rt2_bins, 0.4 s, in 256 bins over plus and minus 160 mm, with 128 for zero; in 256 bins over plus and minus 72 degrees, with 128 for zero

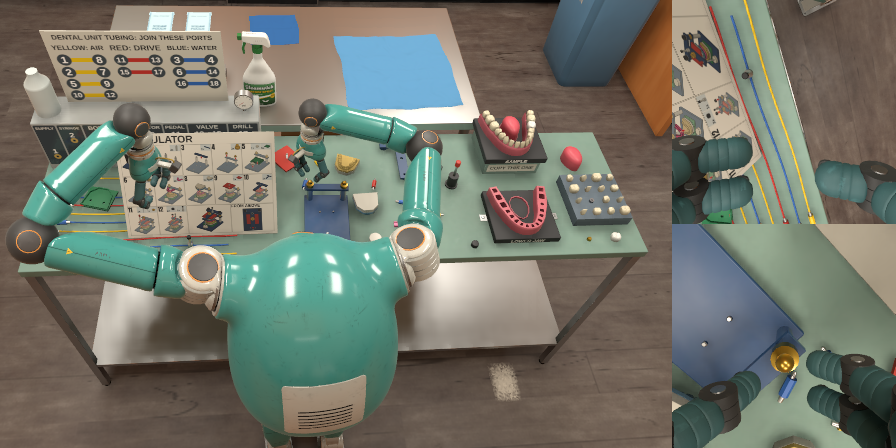R 463 -67 131, 0 0 -100, 74 67 0, 26, tips 0 -22 145, 12 21 146, -12 21 147. L 289 331 310, 0 0 -100, -91 41 0, 32, tips 0 25 129, 12 -24 130, -12 -24 130. Base. Camera -617 119 1387, 57 -15 -81, -17 -98 6

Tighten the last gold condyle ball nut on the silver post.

0 127 127 119 128 128 129 214 128 133 126 128 124 127 128 123 126 128 128 128 128 128 128 191 128 128 128 128 128 128 128 128 128 128 128 128
